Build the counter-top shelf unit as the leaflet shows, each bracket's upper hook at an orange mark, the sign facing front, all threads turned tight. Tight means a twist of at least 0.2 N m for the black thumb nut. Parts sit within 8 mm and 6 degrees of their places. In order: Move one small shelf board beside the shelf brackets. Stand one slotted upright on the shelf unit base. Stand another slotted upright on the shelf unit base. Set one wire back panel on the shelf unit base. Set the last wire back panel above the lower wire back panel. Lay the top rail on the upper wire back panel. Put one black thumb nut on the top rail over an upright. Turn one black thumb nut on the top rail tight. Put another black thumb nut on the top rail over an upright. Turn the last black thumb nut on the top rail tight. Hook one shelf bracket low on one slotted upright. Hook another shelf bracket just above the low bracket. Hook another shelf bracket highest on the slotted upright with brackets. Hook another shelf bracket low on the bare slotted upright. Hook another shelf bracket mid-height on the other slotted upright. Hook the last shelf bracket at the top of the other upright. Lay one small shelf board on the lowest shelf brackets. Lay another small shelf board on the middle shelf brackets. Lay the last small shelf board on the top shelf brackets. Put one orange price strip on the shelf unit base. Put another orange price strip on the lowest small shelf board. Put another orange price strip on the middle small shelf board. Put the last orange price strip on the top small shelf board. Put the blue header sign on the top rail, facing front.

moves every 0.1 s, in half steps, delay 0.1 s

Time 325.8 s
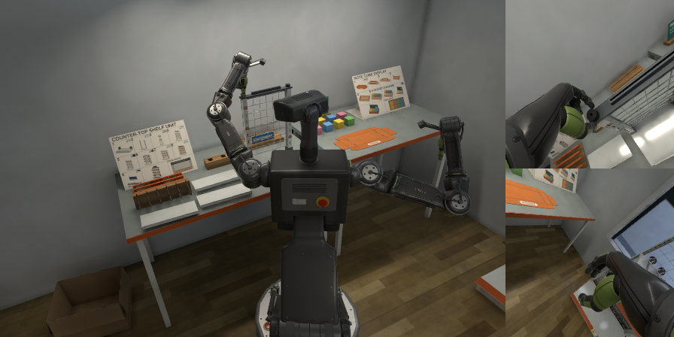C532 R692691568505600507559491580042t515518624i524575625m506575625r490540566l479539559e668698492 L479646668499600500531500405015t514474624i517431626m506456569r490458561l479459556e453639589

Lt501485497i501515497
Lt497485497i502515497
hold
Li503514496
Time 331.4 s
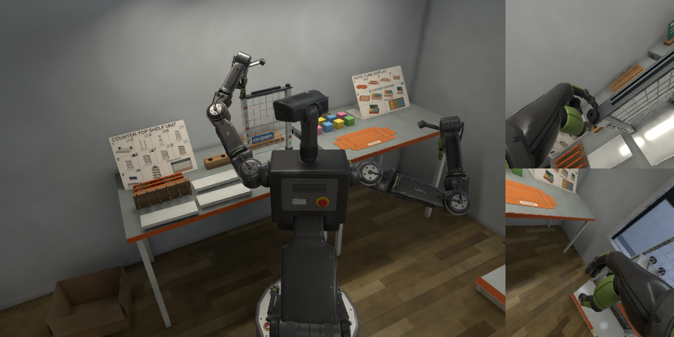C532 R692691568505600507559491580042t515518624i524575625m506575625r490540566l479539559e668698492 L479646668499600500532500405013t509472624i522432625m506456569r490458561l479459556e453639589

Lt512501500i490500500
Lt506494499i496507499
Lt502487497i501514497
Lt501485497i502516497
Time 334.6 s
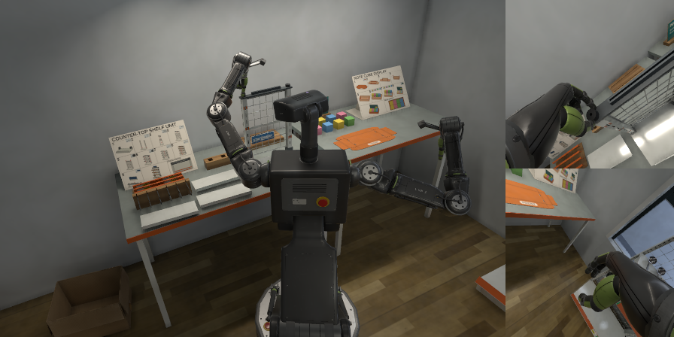C532 R692691568505600507559491580042t515518624i524575625m506575625r490540566l479539559e668698491 L479646668499600500532500405004t505466624i525439626m506456569r490458561l479459556e453639589

Lt497498500i504502500
Lt496501500i505499500
Lt496503500
Lt500505500i500496500
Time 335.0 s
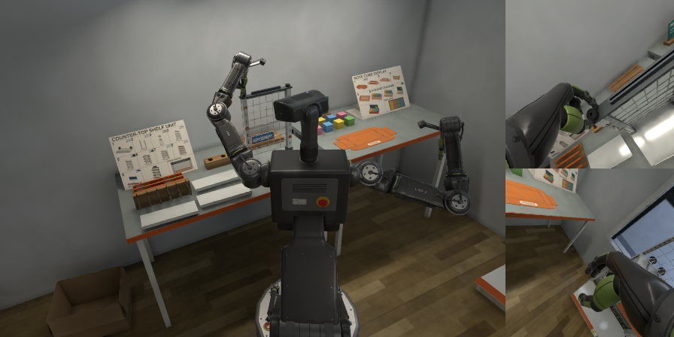C532 R692691568505600507559491580042t515518624i524575625m506575625r490540566l479539559e668698492 L479646668499600500532500405003t500466624i531439626m506456569r490458561l479459556e453639589

Lt507507500i492493500
Lt514508500i486492500
Lt516506500i486495500
Lt510500499i491501499
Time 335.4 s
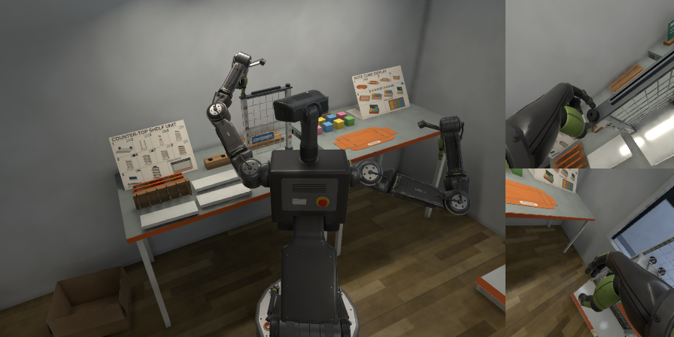C532 R692691568505600507559491580042t515518624i524575625m506575625r490540566l479539559e668698492 L479646668499600500532500405015t512473624i518431626m506456569r490458561l479459556e453639589

Lt505492498i497509498
Lt501485497i501515497
Lt498486497i503515497
Li502514497
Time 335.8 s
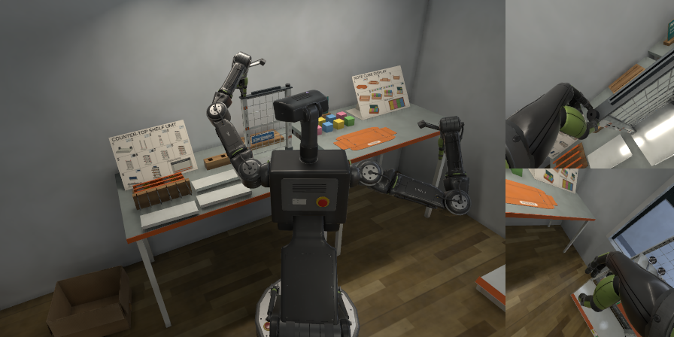C532 R692691568505600507559491580042t515518624i524575625m506575625r490540566l479539559e668698492 L479646668499600500532500405009t516470624i516436626m506456569r490458561l479459556e453639589

Lt497487497i503514496
Lt497486497i503514496
Lt497485496i505514495
Lt497484496i504515495
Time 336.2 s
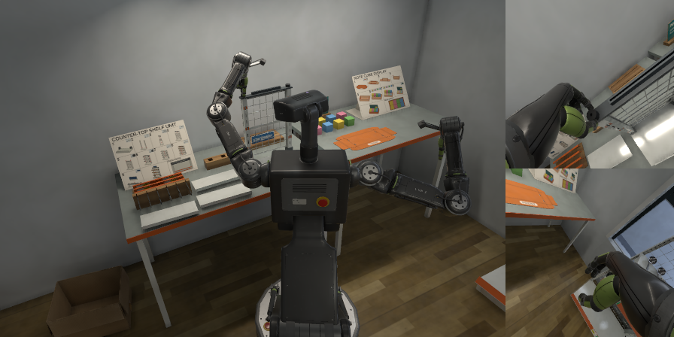C532 R692691568505600507559491580042t515518624i524575625m506575625r490540566l479539559e668698491 L479646668499600500532500405008t512469624i519436626m506456569r490458561l479459556e453639589

Lt498483496i504515495
Lt499483497i502515496
Lt501483498i500516496
Lt496497500i503503500
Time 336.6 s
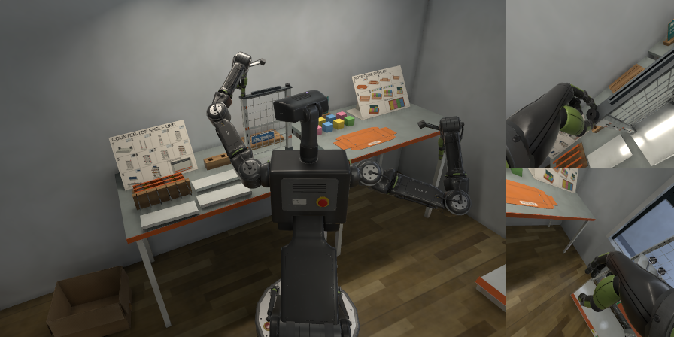C532 R692691568505600507559491580042t515518624i524575625m506575625r490540566l479539559e668698492 L479646668499600500532500405002t504465624i527439626m506456569r490458561l479459556e453639589

Lt496500500i503501500
Lt495502500i504499500
Lt498503500i502497500
Lt504506500i496493500
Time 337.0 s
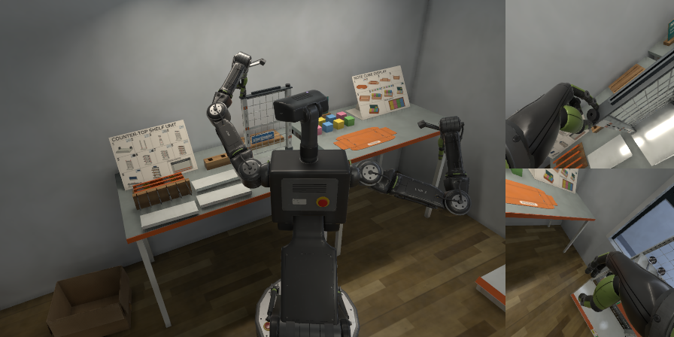C532 R692691568505600507559491580042t515518624i524575625m506575625r490540566l479539559e668698492 L479646668499600500532500405004t499466624i531439626m506456569r490458561l479459556e453639589

Lt512508500i489492500
Lt516507500i485494500
Lt513503499i488498499
Lt507495499i494506499
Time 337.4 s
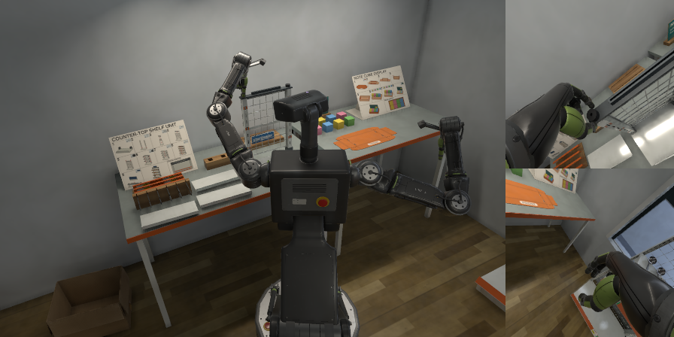C532 R692691568505600507559491580042t515518624i524575625m506575625r490540566l479539559e668698492 L479646668499600500532500405015t514474624i516431626m506456569r490458561l479459556e453639589

Lt503488497i500513497
Lt501485497i502516497
Lt498487497
Lt497487497i503514496
Lt497486497i504514496
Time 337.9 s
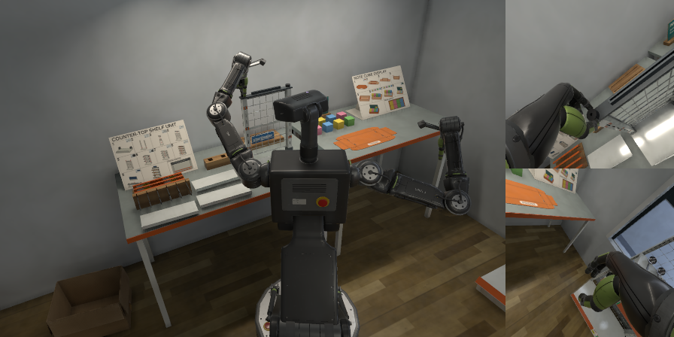C532 R692691568505600507559491580042t515518624i524575625m506575625r490540566l479539559e668698492 L479646668499600500531500405009t515470624i515436626m506456569r490458561l479459556e453639589

Lt497485496i505514495
Lt497484496
Lt497483496i504515495
Lt498483497i502516496
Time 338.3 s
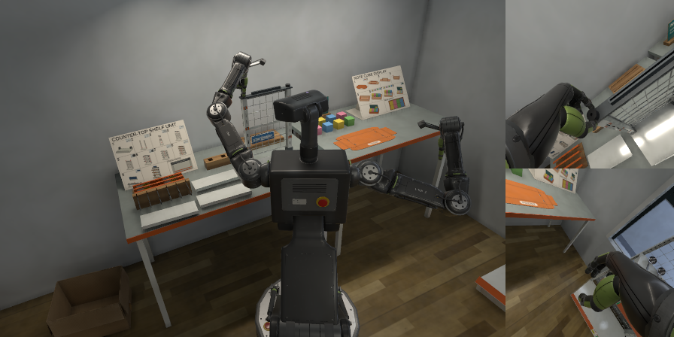C532 R692691568505600507559491580042t515518624i524575625m506575625r490540566l479539559e668698491 L479646668499600500532500405008t510469624i521436625m506456569r490458561l479459556e453639589

Lt500483497i502516496
Lt502483497i499516495
Lt496498500i503503500
Lt495501500i504499500
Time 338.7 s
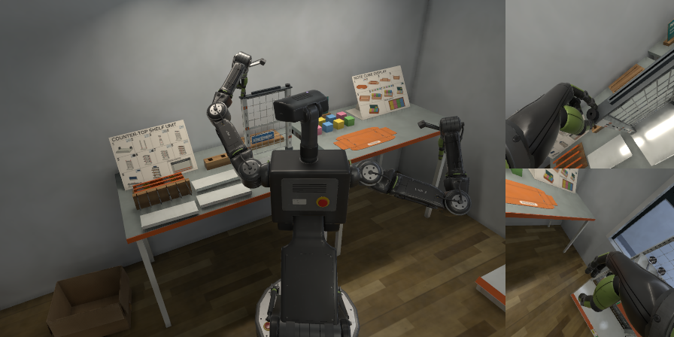C532 R692691568505600507559491580042t515518624i524575625m506575625r490540566l479539559e668698491 L479646668499600500532500405001t503464624i528440626m506456569r490458561l479459556e453639589

Lt496503500i503498500
Lt501505500i498495499
Lt509508500i491493500
Lt516508500i486493500
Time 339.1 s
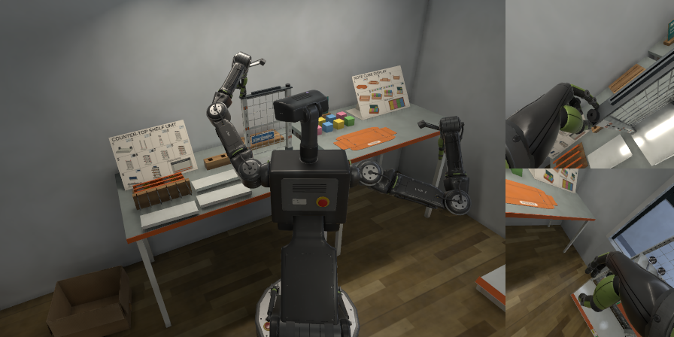C532 R692691568505600507559491580042t515518624i524575625m506575625r490540566l479539559e668698492 L479646668499600500532500405007t500468624i529437625m506456569r490458561l479459556e453639589

Lt515505500i487495500
Lt509498499i492502499
Lt504490498i498510498
Lt501485497i501516497
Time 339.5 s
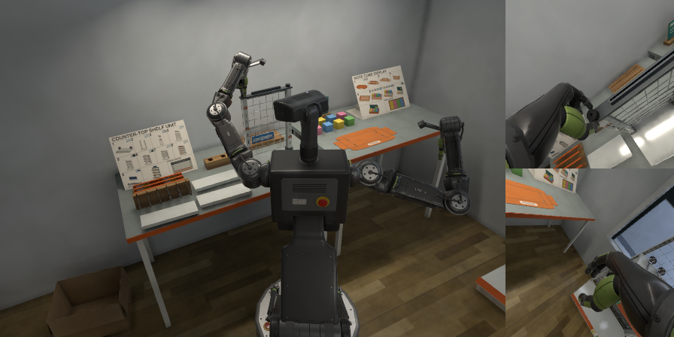C532 R692691568505600507559491580042t515518624i524575625m506575625r490540566l479539559e668698492 L479646668499600500532500405012t517472624i515433625m506456569r490458561l479459556e453639589

Lt498486497i503515497
Lt497486497
Li503514496
Lt497485496i503515496
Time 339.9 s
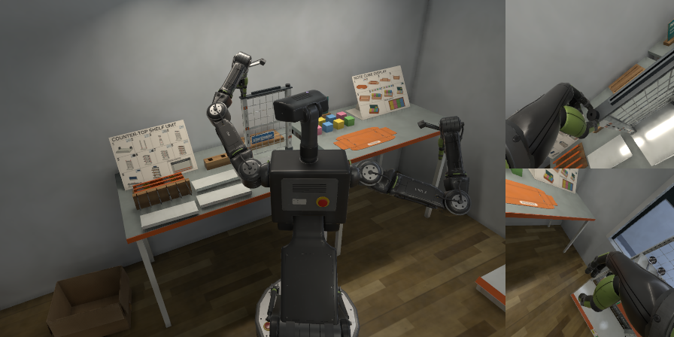C532 R692691568505600507559491580042t515518624i524575625m506575625r490540566l479539559e668698492 L479646668499600500532500405010t514470624i516435626m506456569r490458561l479459556e453639589

Lt497484496i504515495
Lt498484496i505516495
Lt499483497
Lt501483497i502516496
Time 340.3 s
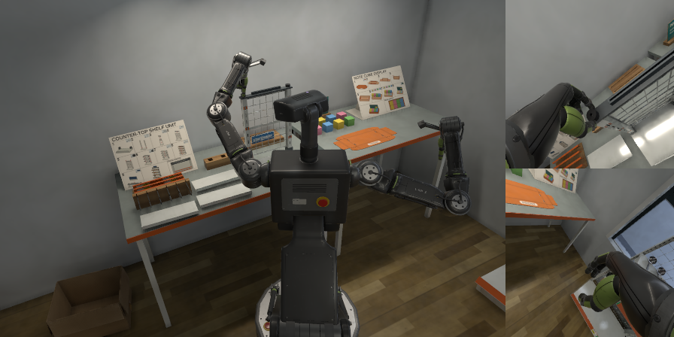C532 R692691568505600507559491580042t515518624i524575625m506575625r490540566l479539559e668698492 L479646668499600500532500405007t508468624i523437625m506456569r490458561l479459556e453639589

Lt502483497
Lt497497500i503503500
Lt496501500i504500500
Lt496503500i504498500
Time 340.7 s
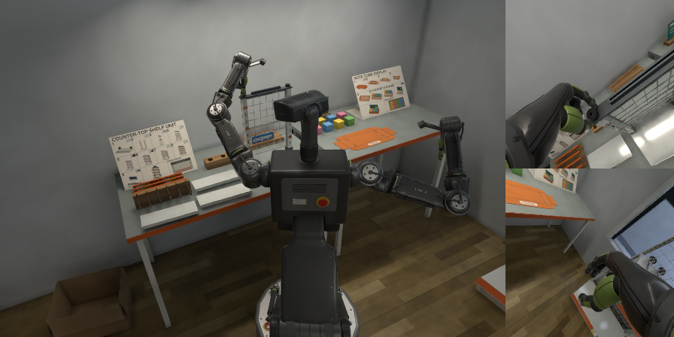C532 R692691568505600507559491580042t515518624i524575625m506575625r490540566l479539559e668698492 L479646668499600500532500405002t502465624i528440626m506456569r490458561l479459556e453639589

Lt499504500i501496500
Lt505507500i494493500
Lt513508500i487493500
Lt516506500i485494500
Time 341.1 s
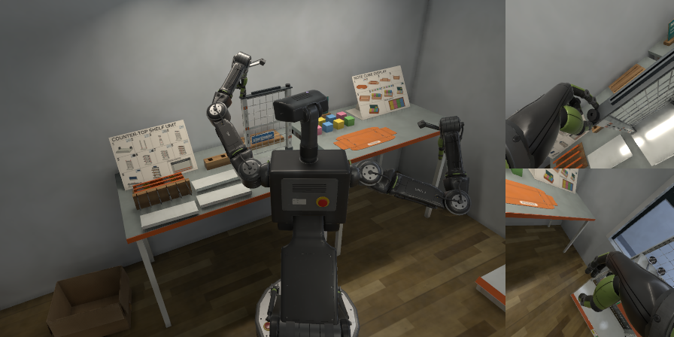C532 R692691568505600507559491580042t515518624i524575625m506575625r490540566l479539559e668698492 L479646668499600500532500405011t505471624i525433626m506456569r490458561l479459556e453639589

Lt512501499i490500499
Lt506493499i496507499
Lt502486497i501514497
Lt501485497i502515497
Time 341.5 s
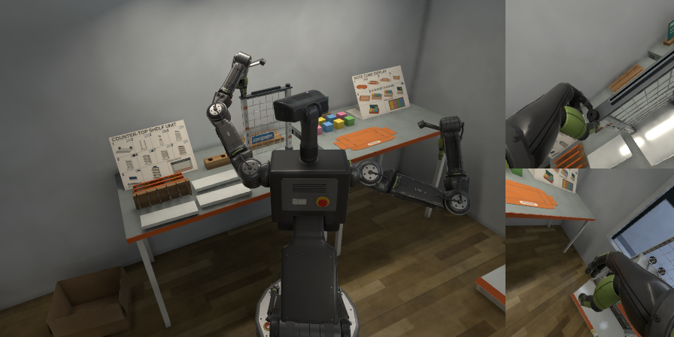C532 R692691568505600507559491580042t515518624i524575625m506575625r490540566l479539559e668698492 L479646668499600500532500405011t517471624i515434625m506456569r490458561l479459556e453639589

Lt497487497
Li502514496
Lt496487497i503514496
Lt496486496i504514495
